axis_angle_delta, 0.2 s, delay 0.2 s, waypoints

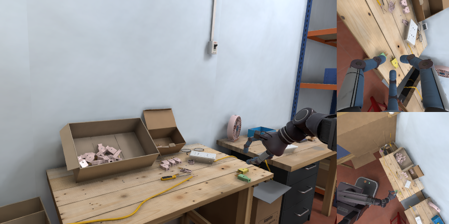R 254 -604 104, 55 -46 -70, -28 -89 36, 38, tips 0 -27 146, 23 13 146, -23 13 146. Camera 438 244 392, 17 -97 -16, -98 -18 5

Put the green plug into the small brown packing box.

position: 0.0 0.0 -3.0; rotation: -0.63 -0.78 0.00 1.0; gripper: 3.8; thumb: 0.0 0.0 0.0; index: 0.0 0.0 -0.1; middle: 0.0 0.0 -0.1
